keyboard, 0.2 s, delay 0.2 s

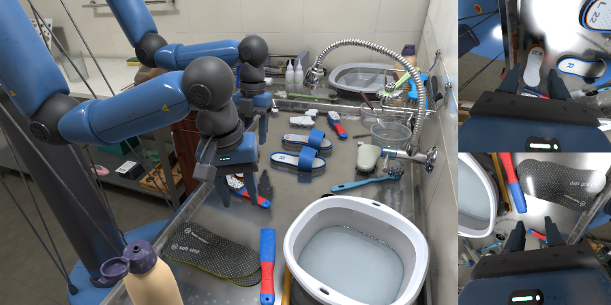R -16 367 410, 13 99 3, -99 12 12, 41. L 20 416 702, -9 98 -17, 89 0 -45, 56. Base. Camera 478, -5 55 84, 100 10 0

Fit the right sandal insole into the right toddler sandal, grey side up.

L> f9
